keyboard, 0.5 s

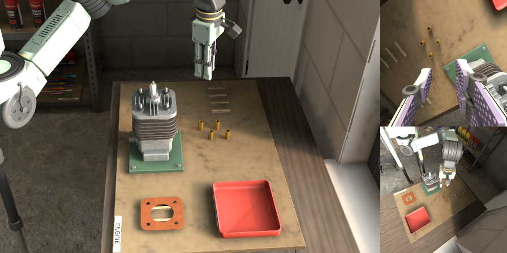R 57 736 1124, 1 100 -1, -47 -1 -89, 32. Base. Camera 1005, 1 64 77, 100 -2 0

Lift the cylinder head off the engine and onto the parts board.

> a111 r21 s42 q25
